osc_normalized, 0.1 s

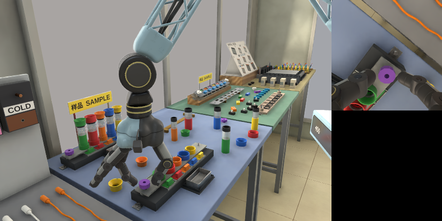R 630 154 71, 1 0 -100, 97 23 1, 35, tips 0 -30 175, 30 121 160, 0 28 178, -30 120 161. Base. Camera 428 648 426, 25 -92 -31, -97 -25 -4

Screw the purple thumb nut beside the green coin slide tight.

[0.000, 0.000, 0.000, -0.005, 0.005, 0.295, 0.54, 0.000, 0.000, 0.000, 0.000, 0.005, -0.007, 0.000, 0.000, 0.000, 0.000, 0.000, 0.000, 0.000, 0.000, 0.000]
